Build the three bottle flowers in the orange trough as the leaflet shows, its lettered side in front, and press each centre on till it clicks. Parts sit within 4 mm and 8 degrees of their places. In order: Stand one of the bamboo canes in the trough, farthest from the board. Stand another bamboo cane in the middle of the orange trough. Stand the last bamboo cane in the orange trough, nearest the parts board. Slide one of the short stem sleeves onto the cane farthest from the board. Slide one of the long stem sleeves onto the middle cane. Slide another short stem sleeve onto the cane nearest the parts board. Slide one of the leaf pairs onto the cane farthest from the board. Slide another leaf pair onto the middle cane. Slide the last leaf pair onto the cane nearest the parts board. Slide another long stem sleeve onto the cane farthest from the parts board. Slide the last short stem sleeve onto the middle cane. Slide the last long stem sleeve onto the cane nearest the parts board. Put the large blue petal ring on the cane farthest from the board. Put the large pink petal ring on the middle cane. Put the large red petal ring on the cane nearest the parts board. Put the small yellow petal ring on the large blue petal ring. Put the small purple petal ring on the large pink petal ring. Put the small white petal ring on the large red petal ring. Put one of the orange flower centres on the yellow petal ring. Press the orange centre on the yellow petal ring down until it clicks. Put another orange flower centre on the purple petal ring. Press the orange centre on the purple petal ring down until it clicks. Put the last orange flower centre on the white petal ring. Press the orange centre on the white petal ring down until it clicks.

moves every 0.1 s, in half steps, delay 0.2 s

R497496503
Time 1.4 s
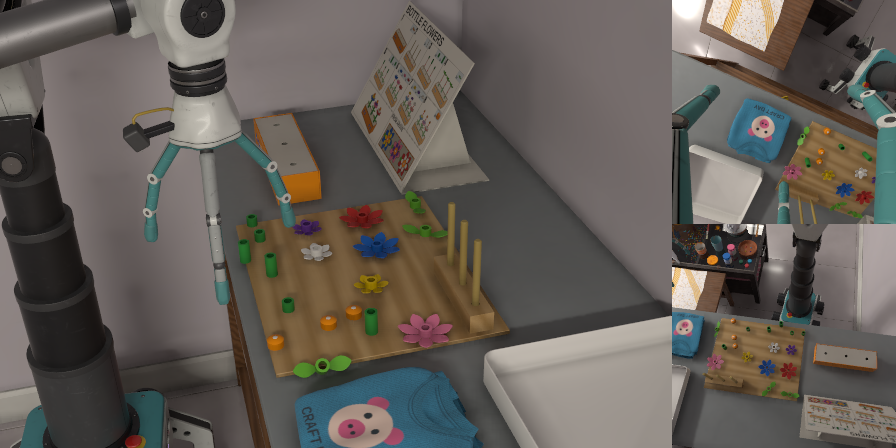C531 R461643473500600500487500599175t500404700i583548700m417548700e372578449

hold
Re500510500
Re500520500
R497496501e502532501
Re502538501
Re506546500
Re506550500
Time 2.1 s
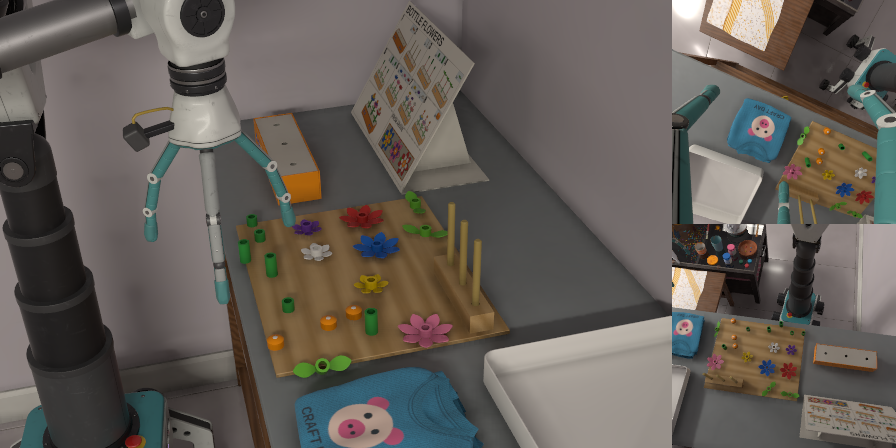C531 R461643473500600500487500599175t500404700i583548700m417548700e373583450

R499496504e511550500
Re508546501
R499498504e506536500
Re506528500
hold
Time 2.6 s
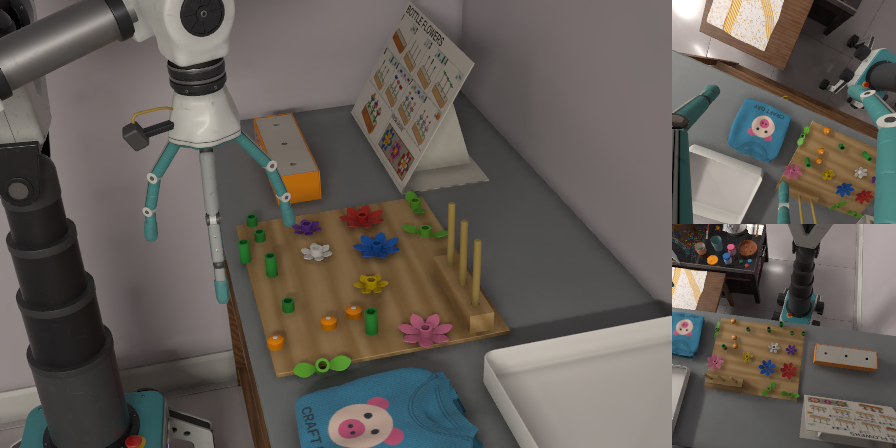C531 R461643473500600500487500599175t500404700i583548700m417548700e375593450

hold
hold
hold
B500504500
B499516500
B497533500
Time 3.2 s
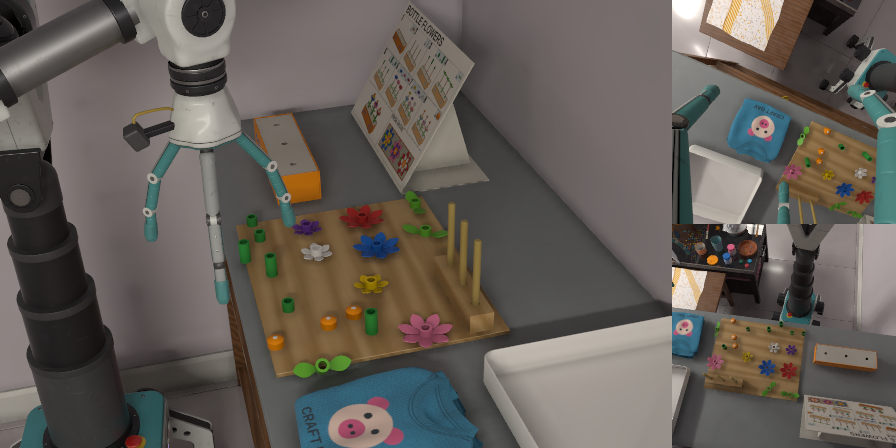C531 R461643473500600500487500599175t500404700i583548700m417548700e375595450

B496547500
B495552500
B496549500
B497537500
B498519500
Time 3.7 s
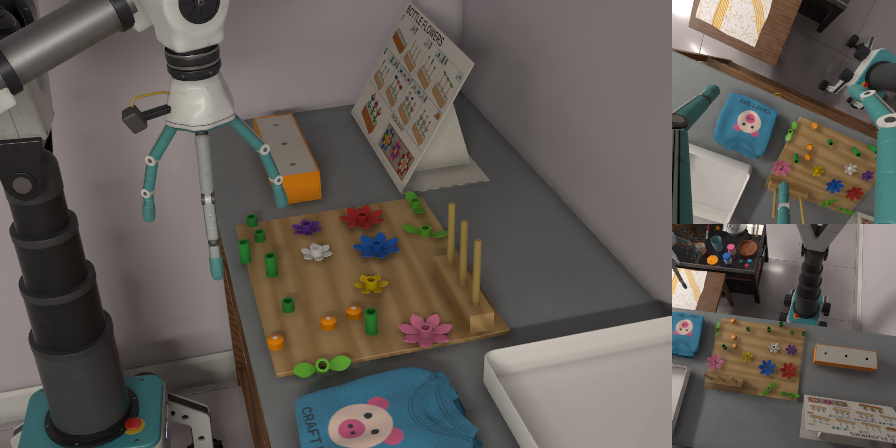C531 R456643494500600500487500599175t500404700i583548700m417548700e371595472

hold
hold
hold
hold
hold
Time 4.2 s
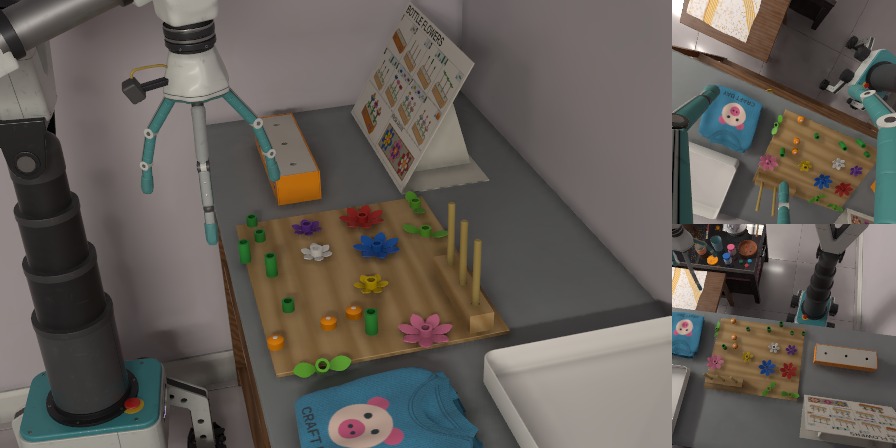C531 R455643500500600500487500599175t500404700i583548700m417548700e369595476

hold
hold
hold
hold
hold
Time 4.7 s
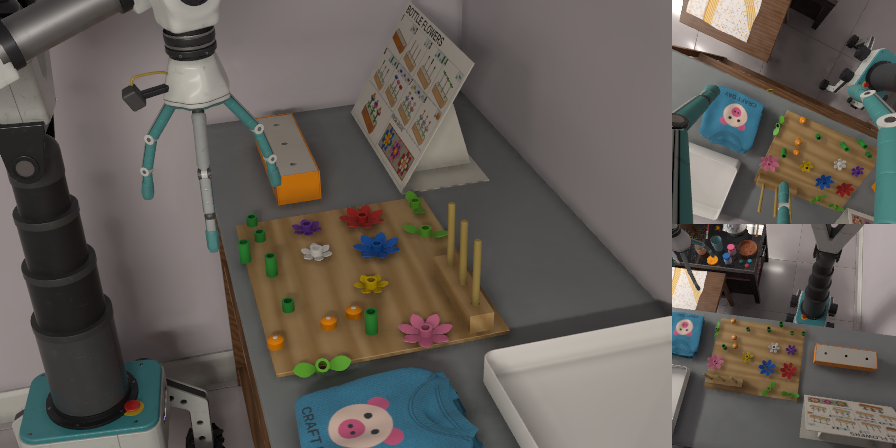C531 R455643501500600500487500599175t500404700i583548700m417548700e370595477

R507502509500502500500t500503500i497499500m503499500 B500500500
R521508523500504500500t500509500i492496500m508496500
R543520543500506500500t500512500i490494500m510494500
R563530559500508500500t500511500i491494500m509494500
R579538572500512500500t500511500i491494500m509494500
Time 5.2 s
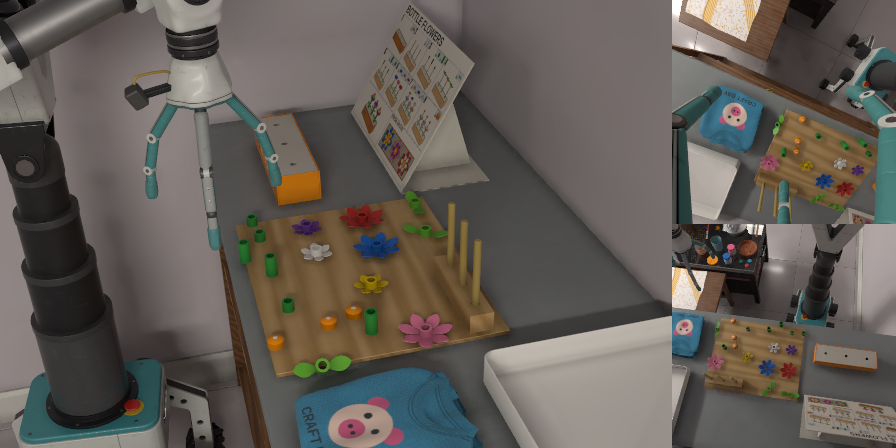C531 R458644503500600500489500599161t500413700i575544700m425544700e374597477

R588542582500514500500t500511500i491495500m509495500
R593544588498514499500t500511500i490495500m510495500
R594546588499514497500t500511500i490495500m510495500
R594546588499514497500t500511500i490494500m510494500
R594546588501514498500t500511500i491494500m509494500
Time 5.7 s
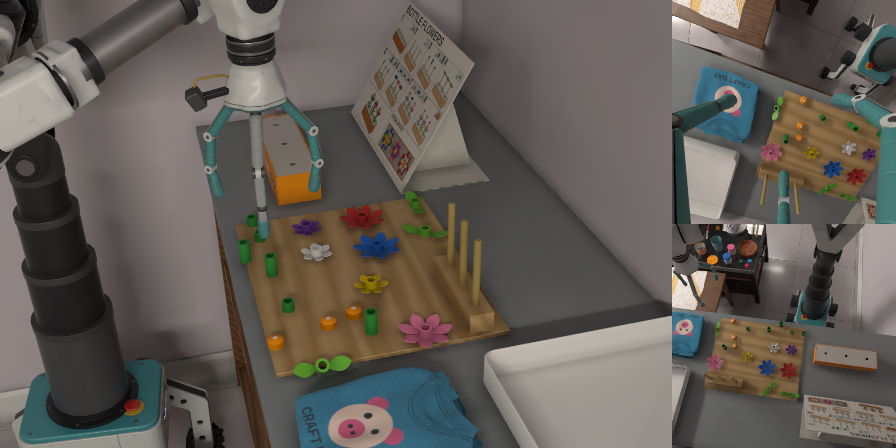C531 R474653517499600500497500600128t500430700i561536700m439536700e398608482

R595546586501514498500t500511500i490494500m510494500e602544559
R595546586501514498500t500511500i490494500m510494500e596526561
R595544586499514497500t500511500i490494500m510494500e592522566
R594544588499514497500t500512500i490494500m510494500e590522572
R594544588499514497500t500512500i490494500m510494500
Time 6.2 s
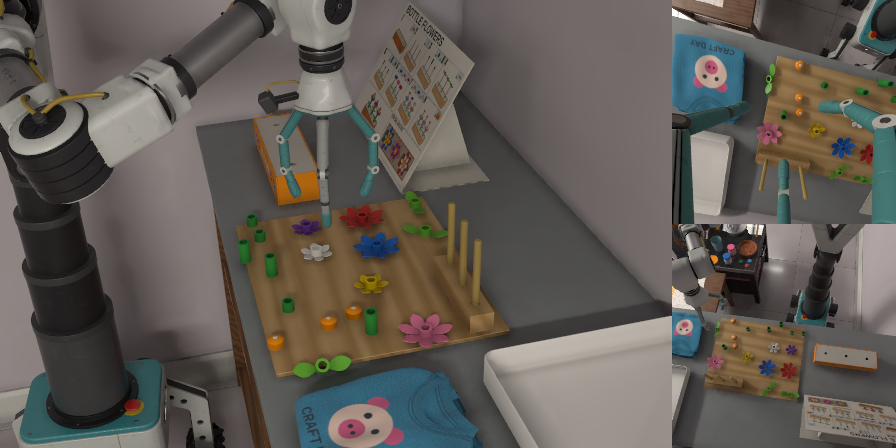C531 R497664536499600500508500600087t500450700i544525700m456525700e420617494

R594544588499514497500t500512500i489494500m511494500
R593544586499514497500t500512500i489494500m511494500
R593544586499514497500t500512500i489494500m511494500
R595544586501514498500t500505499i494496499m506496499
R593544586501514498500t500519495i477487493m523487493
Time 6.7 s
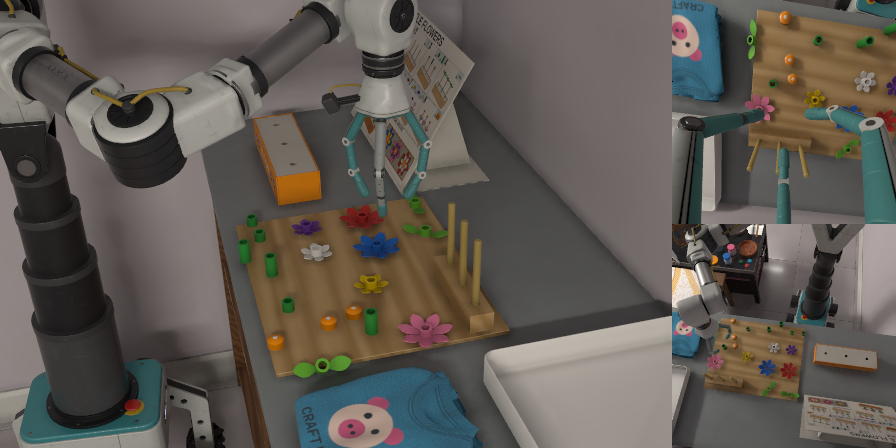C531 R516673552499600500517500599052t500469700i529516700m471516700e438622513

R588540582499512497500t500502500i498499500m502499500
R579534574499512497500t500512497i487492496m514492496
R561526558t500492502i509505503m491505503
R542518542499506497500m493504502
R523508524499504497500
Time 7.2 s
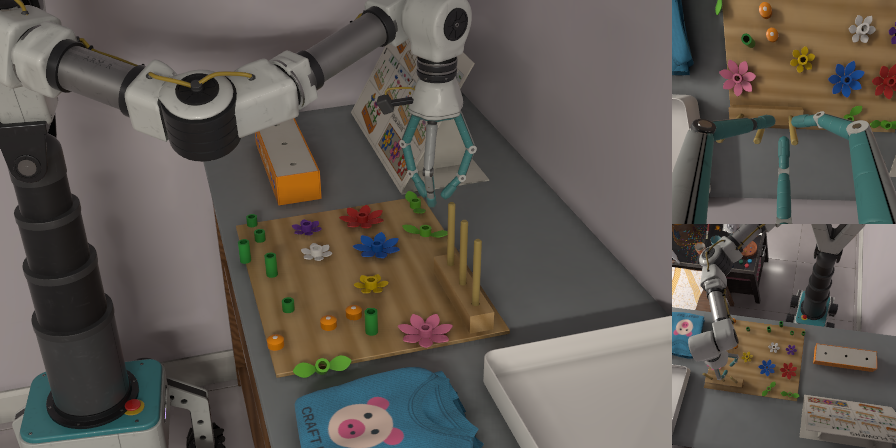C531 R535682568499600500526500597017t500484697i512507696m488507696e452624536

Ri503502501
hold
hold
R497498501501500498500
hold
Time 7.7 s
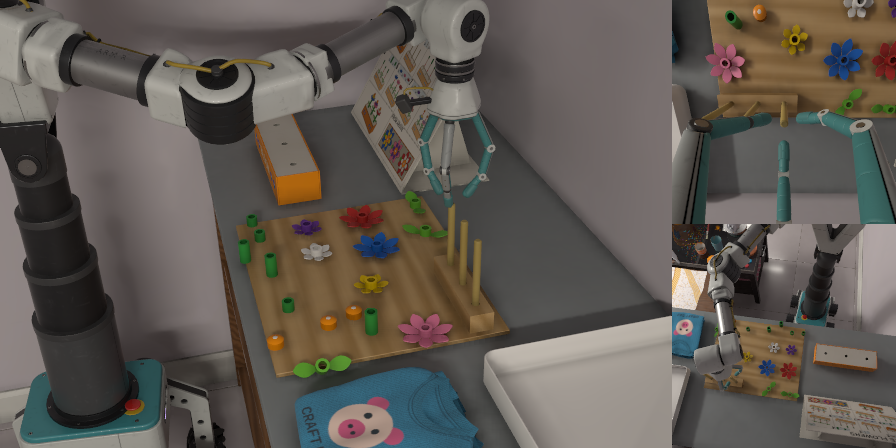C531 R540684572500600500528500596037t500475699i522512700m478513699e454624540

hold
R497512503t500504500i495497500m505497500
R497530503t500510500i490495500m510495500
R497548503t500511500i489494500m510494500
R497554503t500511500i491495500m509495500
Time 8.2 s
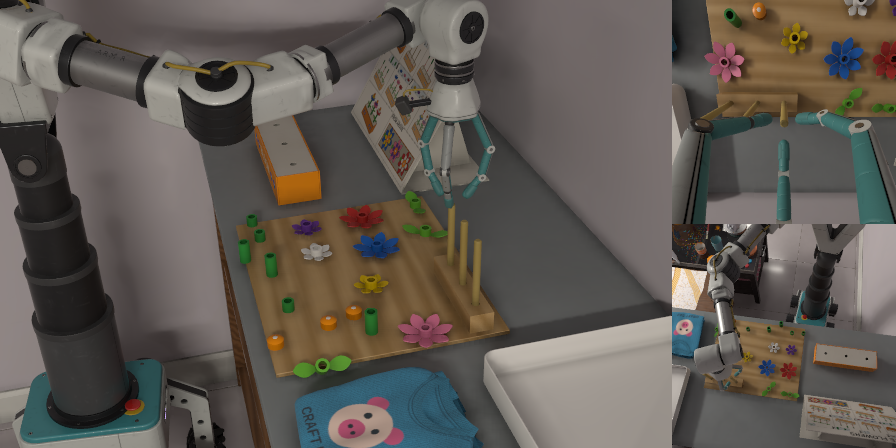C531 R540687572500600500528500596022t500482699i515509700m485509699e453625540

R497544503t500504500m504497500
R497528503t500504500m503498500
Rt500502499i495497498m505497498
Rt500507497i490494495m510494495
R496500500t500509496i486492494m514492494
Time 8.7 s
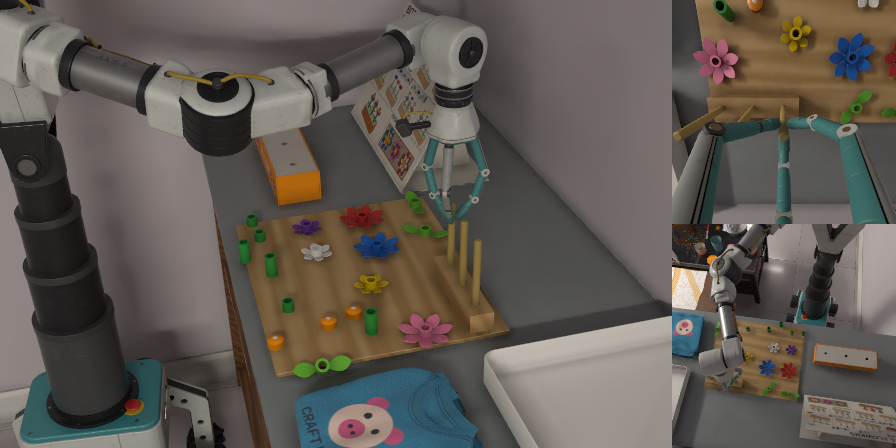C531 R540694573500600500528500596009t500489699i509505700m490505700e453628541

R496496500
R496482500i488493495m513493495e503486499
R497462503
R491432512
R482412525
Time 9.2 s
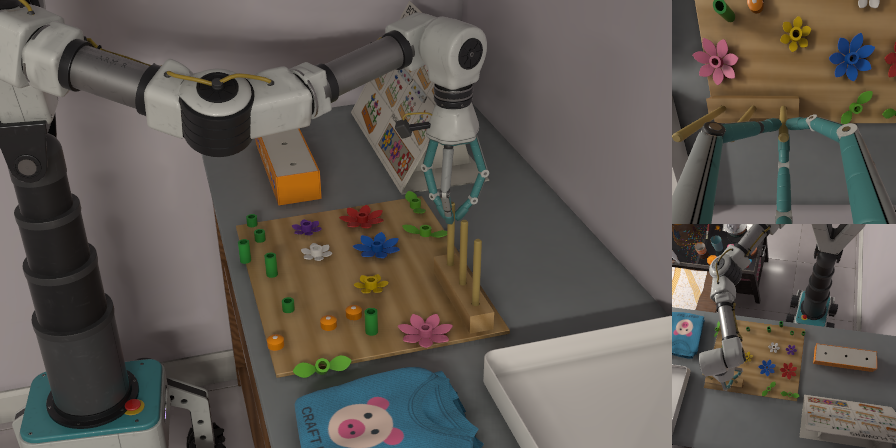C531 R540692573500600500528500596007t500490698i508505699m491505699e453627540

R464410555
R446422584
R434438608e506484507
R426454617e507474505
R423464620e510464508
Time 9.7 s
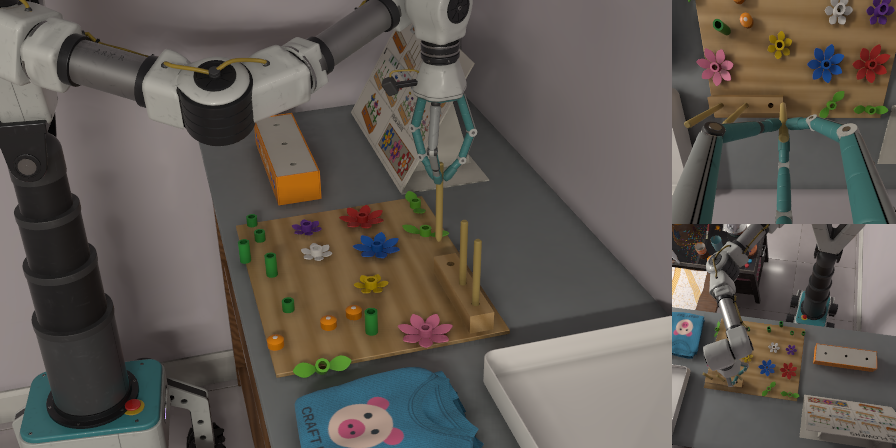C531 R533677584501600500528500596007t500490698i508505699m491505699e453623539

R422472622e511470517
R422478624e513470527
R421484626e515472534
R421488626e516480543
R419490625
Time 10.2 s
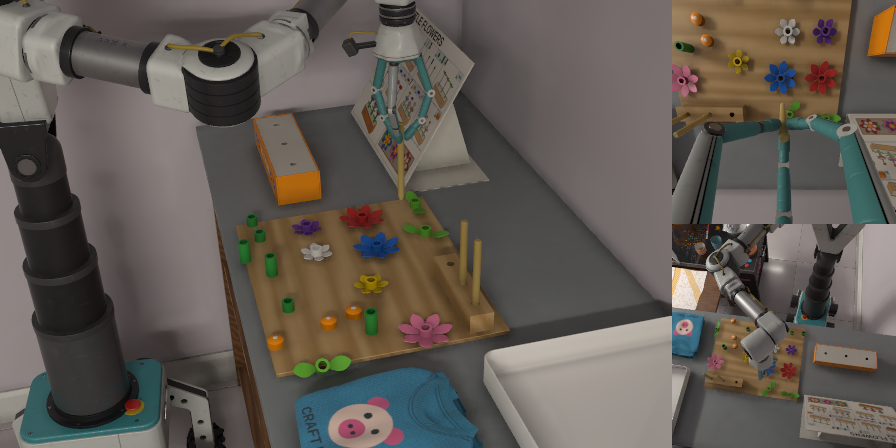C531 R516671612501600500528500596007t500490698i508505699m491505699e456616543

R421490626e516484558
R422492624e515474560
R422494624
R422496624
R420498623
